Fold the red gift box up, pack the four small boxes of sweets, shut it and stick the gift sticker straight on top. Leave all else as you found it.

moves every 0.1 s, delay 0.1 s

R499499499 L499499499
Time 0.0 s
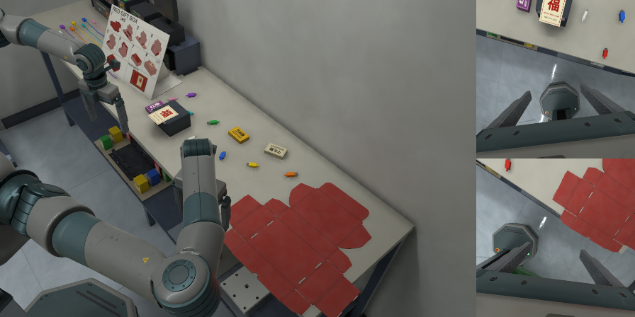C547 R478737413500600500589500455128e480667328 L391736510500600500589500455128e311658537

R499496499 L499497500
R498490500e502493502 L499490500e501492500
R498481500e502484502 L498481500e501483500
R498473500e502477502 L498472499e501475500
R498467499e501475501 L498467499e501472499
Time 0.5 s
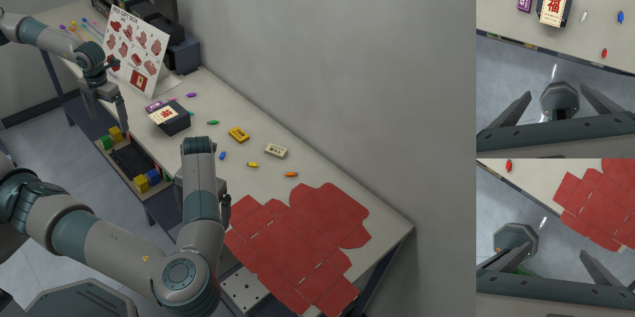C547 R479733413500600500589500455128e480663328 L391731510500600500589500455128e311653537

R498468499e501477501 L498469499e501473499
R499472499e501478501 L499473500e501476500
R499476500e502478502 L499476500e502477500
R499475500e502477502 L499475500e502477500
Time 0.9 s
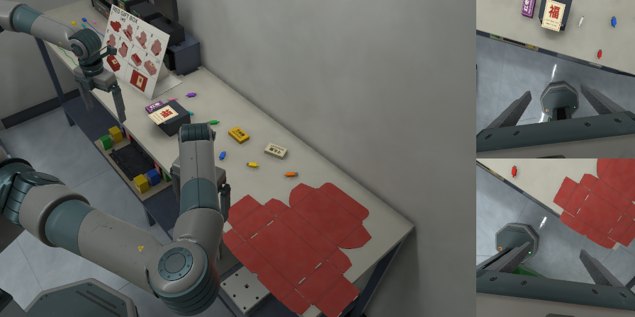C547 R478724413500600500589500455128e479656328 L391722510500600500589500455128e310646537

R499476500e502477502 L498476499e502477500
R498480499e501477501 L498481499e502479501
L498489499
hold
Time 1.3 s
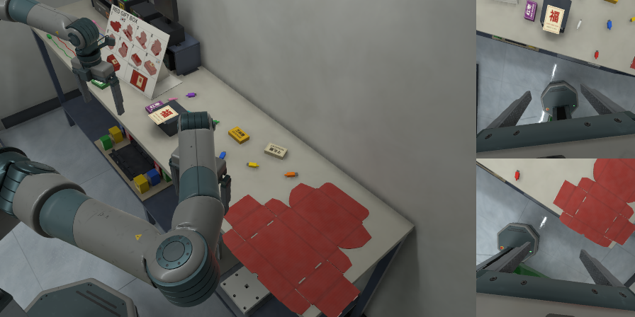C547 R479716413500600500589500455128e480647328 L391714510500600500589500455128e311637537

hold
hold
hold
hold
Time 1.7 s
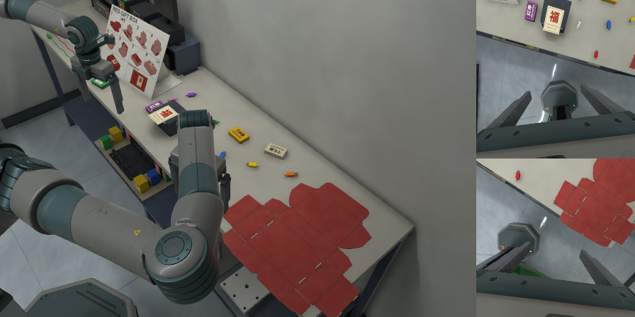C547 R478716413500600500589500455128e480646328 L391714510500600500589500455128e311636537

hold
R498499500
R497502502501501500500
R496505505501501501500e505509504
R493508508502502502500e507516506
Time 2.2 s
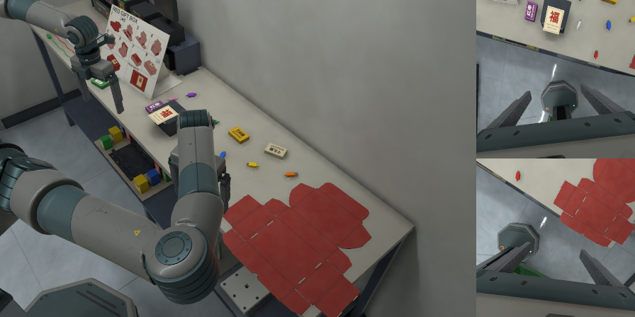C547 R478716413500600500589500455128e480646328 L391714510500600500589500455128e311636537

R491510512502502503500e510521509
R489512515503502503500e511525512
R486515519503502503500e513528515
R483516523503502504500e514528518
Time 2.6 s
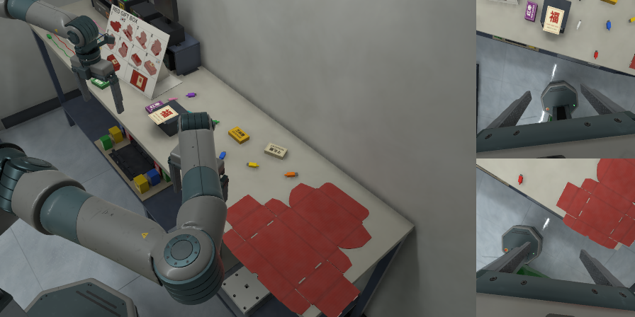C547 R476719417497600503588504453128e482652330 L391713510500600500589500455128e311636537

R481517527503502504500e516529523
R479517530504502504500e516528527
R476516534504502503500
R474514536503501503500
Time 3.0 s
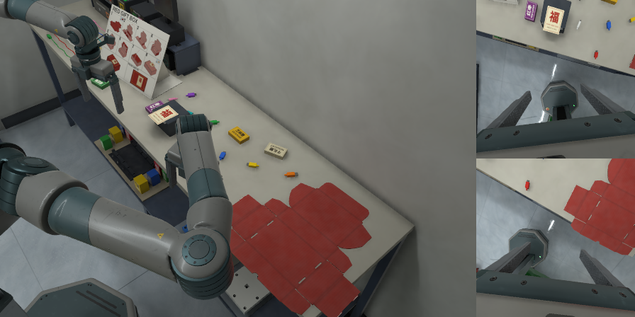C547 R470726426492599506586510451128e487661338 L391714510500600500589500455128e311636537

R472512538503500503500e516524542 Le501501500
R471510539e516519545
R471508539502499500500e515513550
R470505539502499499500e514507551
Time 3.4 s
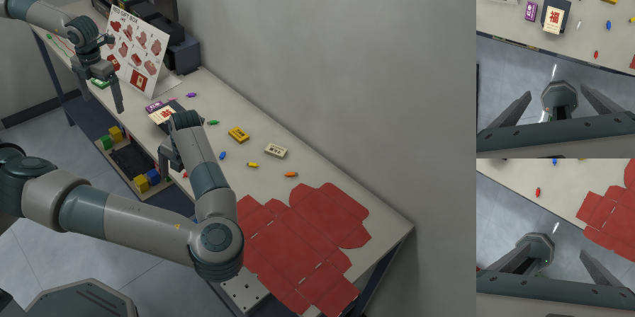C547 R462731439489599510586515450128e492670351 L391713510500600500589500455128e311636537

R472503536502498498500e511501551
R473500534501498497500e510495551
R475499530501498496500e507492550
R477497527501499495500e505488548
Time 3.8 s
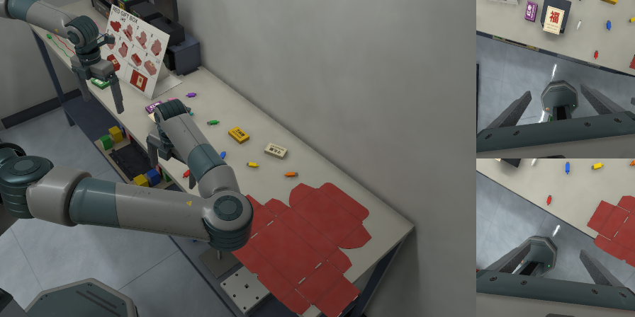C547 R452733452490599511587514452128e496671369 L391714510500600500589500455128e311636537

R480496525501499494500e503486546
R483496522501499494500e501483543 Le502501500
R486496519500499494500e500482538
R489495515500499494500e498482534
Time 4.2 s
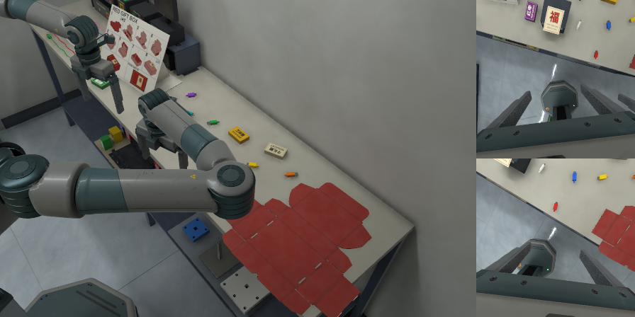C547 R445732461497599512588508454128e498666385 L391713510500600500589500455128e311635537

R492494512501499494500e497484528
R493495509501499495500e497484522
R495496507501500496500e496487519
R496497505500500497500e498491514
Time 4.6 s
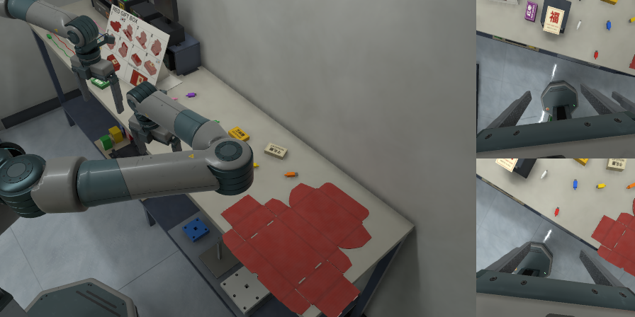C547 R442731466504599512589502455128e497659397 L391714510500600500589500455128e311635537

R497497503500500498500e498494510
hold
hold
hold
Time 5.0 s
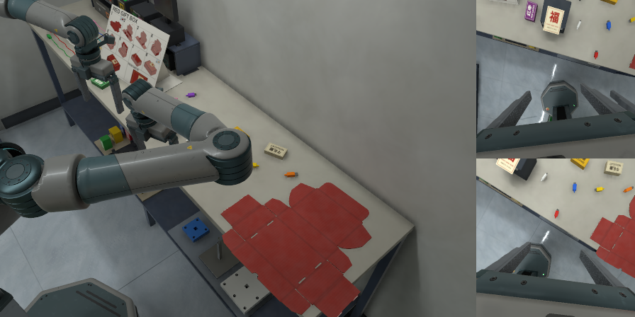C547 R442730468506599512589500454128e496657399 L391714510500600500589500455128e311635537

hold
hold
hold
R497498499
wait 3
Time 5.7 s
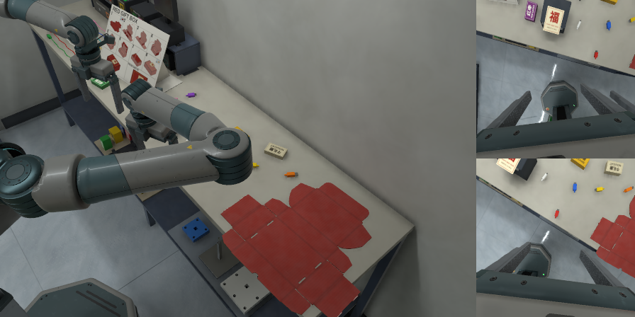C547 R441730467506599512589500455128e496657399 L391713510500600500589500455128e311635537

hold
B500498499
B501493497
B502486495
B503478492
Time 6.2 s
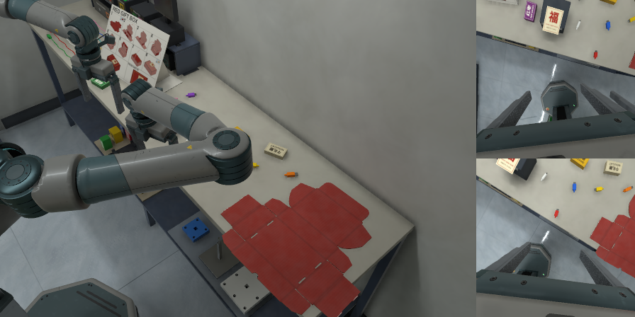C547 R442729467506599512589500454128e497657398 L392713510500600500589500455128e312635537

B503471488
B504464485
B504458483
B505452482
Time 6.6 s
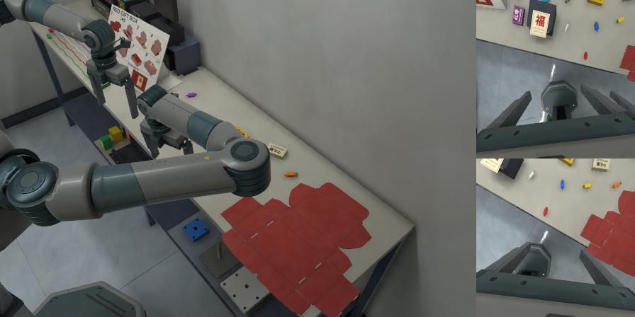C547 R456730459507599512587500451128e508657388 L407714504500600500588500452128e328636533

B505447479
B506443477
B506439476
B506436475
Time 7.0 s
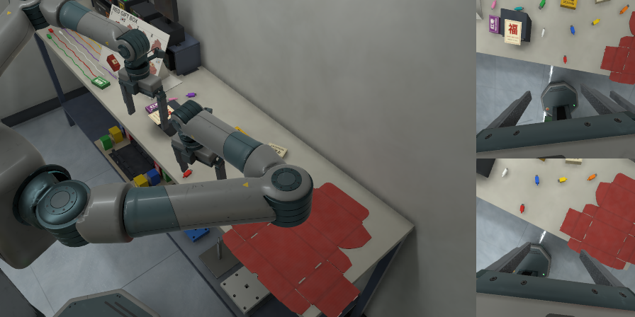C547 R480730442507599511584500446128e529657369 L435714490500600500584500447128e358635524

B506434473
B507432472
B507432473
B507432473
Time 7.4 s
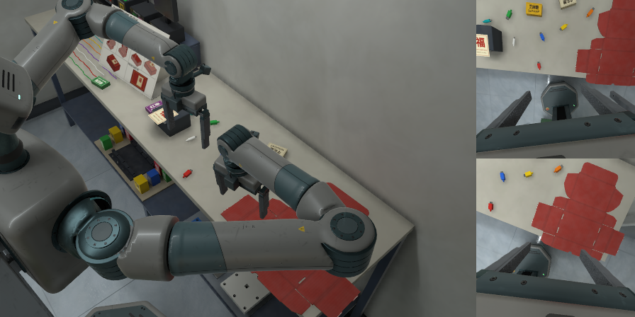C547 R510730419508599511580500439128e552657342 L469713470500600500580500440128e395635511

B506433473
B506435474
B506439476
B506442477
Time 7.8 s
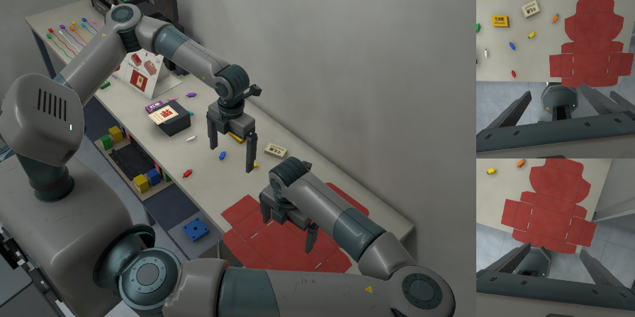C547 R542730390509599510574500433128e579657307 L505714445500600500574500433128e438635490

B506446478
B505451480
B505457483
B504463486
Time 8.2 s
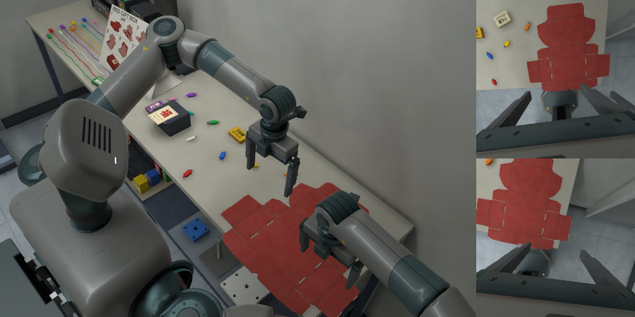C547 R563730369510599510569500428128e594657284 L529714426500600500570500428128e464635476

B503470488
B502477490
B502485493
B501492497
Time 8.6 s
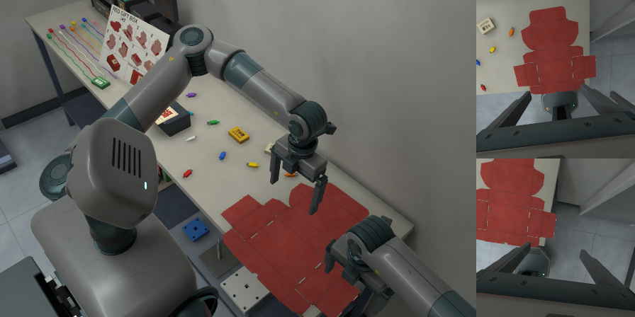C547 R572730357510599509567500426128e599657274 L541714415500600500568500426128e474635469

hold
hold
hold
hold
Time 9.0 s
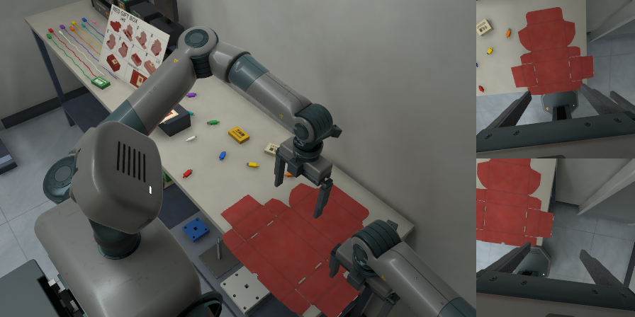C547 R574730356510599509567500426128e601657272 L542713414500600500567500426128e477635468

hold
hold
hold
hold
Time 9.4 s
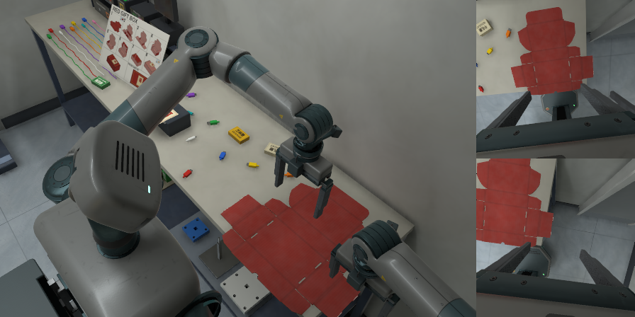C547 R574730355510599509567500425128e600657271 L543713413500600500567500426128e477635467

hold
hold
hold
hold
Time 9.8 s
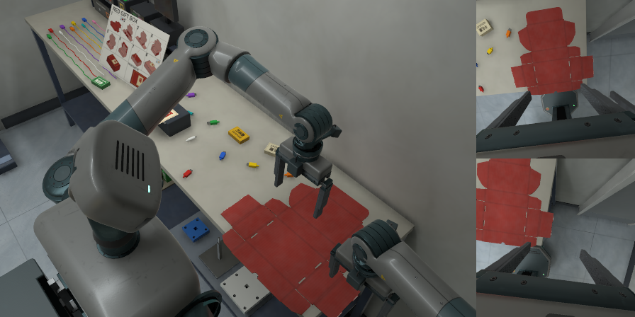C547 R574730355510599509567500426128e600657272 L542714414500600500567500426128e477635467

R492504504500500500460 L499508502497493500460
R485510508500500499460 L499517505493486500460
R475518514500500499460 L499530509487476501460
R468523519501500499460 L499539513483469501460
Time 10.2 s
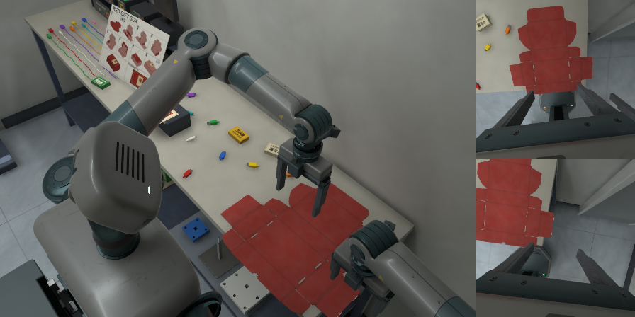C547 R571732357511599509567500425088e602658277 L543717414500600495574497433088e475641471

R461528523501500499460 L500546514481463501461
R458530524501500499460 L501548513480461501500e470547526
R457531524501500499460e503522562 L501548512480461500500
R457531524502500499481e499524562 L501547512480461500500e477530515
